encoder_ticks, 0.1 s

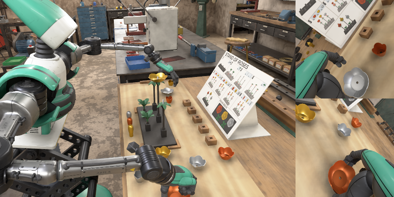R joints 90 93 -91 105 102 -43 -25, 483 -408 31, 1 0 -100, 87 49 0, 71, tips 15 5 124, 24 92 125, 6 90 125, -10 41 63, -22 39 57. L joints 98 70 -90 89 93 -49 -8, 601 345 76, 0 0 -100, -90 43 0, 86, tips 15 3 124, 24 -97 125, 7 -98 125, -10 -41 66, -22 -39 60. Torso joints 188. Base. Camera 360 -895 598, 9 89 -44, 99 -12 -4
3072,3107,1008,3248,3208,1564,1768,71,15,5,124,24,92,125,6,90,125,-10,41,63,-22,39,57,3158,2844,1022,3066,3109,1485,1962,86,15,3,124,24,-97,125,7,-98,125,-10,-41,66,-22,-39,60,188,0,0,2048

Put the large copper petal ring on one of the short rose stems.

3075,3109,1012,3250,3208,1558,1770,54,15,11,124,24,86,125,6,86,125,-10,41,60,-20,39,56,3158,2844,1022,3066,3109,1485,1962,86,15,4,124,23,-98,125,7,-98,125,-10,-41,65,-21,-39,60,188,0,0,2048
